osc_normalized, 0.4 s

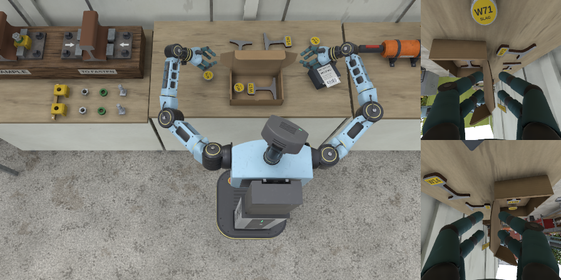R 594 -207 177, 15 75 -64, -98 18 -1, 24, tips 19 -20 131, 19 20 131, -19 20 131, -19 -20 131. L 592 246 177, 16 -77 -62, 99 14 8, 24, tips 19 20 131, 19 -20 131, -19 -20 131, -19 20 131. Base. Camera -330 225 1789, 30 1 -95, 1 -100 -1

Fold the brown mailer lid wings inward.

[0.001, -0.002, -0.001, 0.000, 0.000, 0.000, 0.57, 0.000, 0.000, 0.000, 0.000, 0.000, 0.000, 0.000, 0.000, 0.000, 0.000, 0.000, 0.000, 0.012, -0.004, -0.004, 0.007, 0.018, 0.004, 0.57, 0.000, 0.000, 0.000, 0.000, 0.000, 0.000, 0.000, 0.000, 0.000, 0.000, 0.000, 0.000, 0.000, 0.000, 0.000]
